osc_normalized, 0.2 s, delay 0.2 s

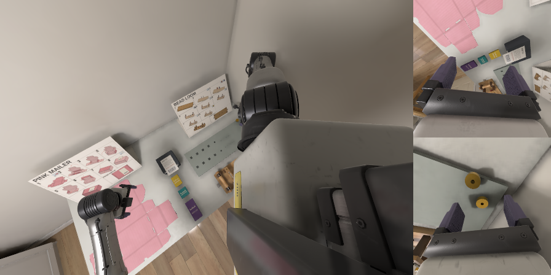R -85 -576 49, 0 0 -100, -36 -93 0, 80. L 497 4 328, 0 0 -100, 0 -100 0, 94. Base. Head -86 69. Camera 164 -56 977, 2 -36 -93, -100 -7 0

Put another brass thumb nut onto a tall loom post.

[0.001, 0.001, 0.056, -0.007, 0.000, 0.000, 0.16, 0.000, 0.000, 0.000, 0.000, 0.000, 0.000, -1.00, 0.000, 0.000, 0.000, 0.000, 0.000]
